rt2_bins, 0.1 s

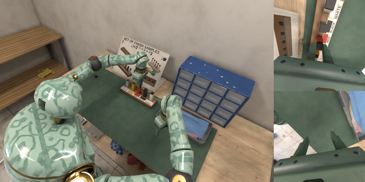R 505 -162 162, -1 0 -100, 100 0 -1, 66. L 607 212 123, 0 0 -100, -93 -37 0, 20. Base. Camera 137 -433 884, 40 57 -72, 85 -53 5

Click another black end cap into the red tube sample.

0 128 128 128 128 128 128 101 128 128 127 128 128 128 230 128 128 128
